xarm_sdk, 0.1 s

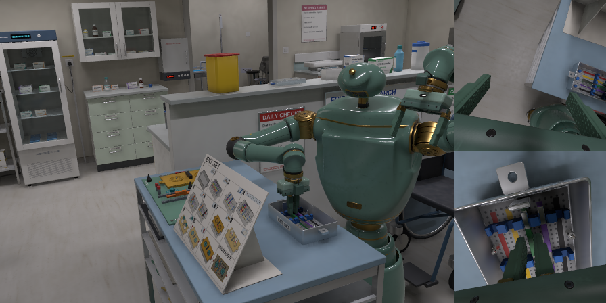R 399 -140 39, 1 -1 -100, -87 49 -1, 12. L 477 262 388, 41 -17 -90, -38 -93 1, 110. Base. Camera 1574 504 679, -75 -60 -29, -61 79 -5
right.set_servo_cartesian([398.8, -140.5, 39.1, -179.3, -0.2, -119.3])
right.set_gripper_position(91)
left.set_servo_cartesian([477.1, 261.9, 388.4, 179.6, -26.5, -22.1])
left.set_gripper_position(850)
base.move(0.0, 0.0, 0.0)

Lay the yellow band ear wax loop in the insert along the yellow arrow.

right.set_servo_cartesian([403.5, -153.5, 73.6, -179.6, -1.3, -118.3])
left.set_servo_cartesian([476.8, 262.0, 388.6, 179.6, -26.5, -22.1])
base.move(0.0, -0.1, 0.0)
